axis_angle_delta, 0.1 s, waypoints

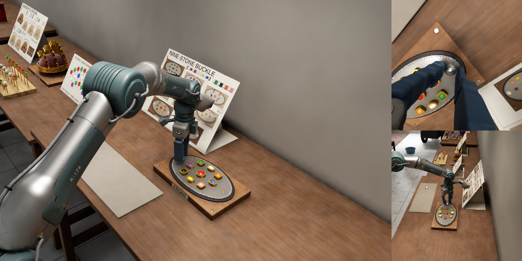R 730 123 54, 2 0 -100, 93 35 2, 27. Base. Camera -77 -452 785, 71 46 -54, 58 -81 7

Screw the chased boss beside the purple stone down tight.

position: -0.7 0.7 0.1; rotation: 0.01 0.00 1.00 39.7
base: 0.1 -0.1 0.0
